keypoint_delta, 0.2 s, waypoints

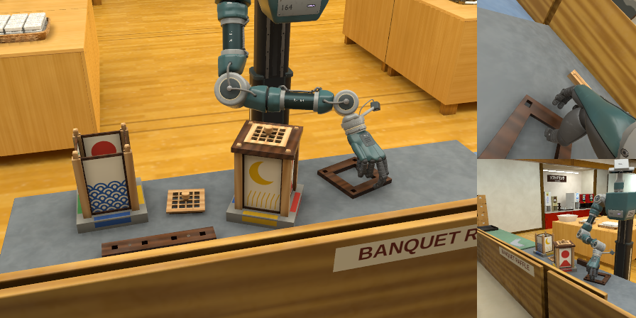R 366 765 1170, 2 100 -3, 53 -3 -85, 50, tips 15 15 125, 24 80 126, 7 80 126, -10 40 66, -22 39 60. Base. Camera 800, 0 51 86, 100 0 0

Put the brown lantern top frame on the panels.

R501515501506500493497501507t500505500i500494500m500494500l500500500
